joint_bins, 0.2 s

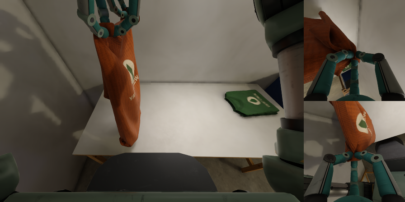R joints 123 5 -56 95 -121 129 23, 356 88 1480, 32 35 -88, -76 -46 -46, 5, tips 0 -12 145, 8 3 142, -10 5 143. L joints 132 22 -94 73 -107 105 48, 582 90 1480, 49 -16 -86, 79 50 36, 3, tips 0 10 144, 8 -4 143, -7 -4 143. Torso joints 506. Base. Head 0 48. Camera 106 -1 1539, 67 0 -75, 0 -100 0

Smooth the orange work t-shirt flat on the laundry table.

126 123 129 126 126 123 132 11 128 128 128 128 128 128 128 128 128 129 131 124 130 126 130 125 17 128 128 128 128 128 128 128 128 128 128 128 128 128 128 128
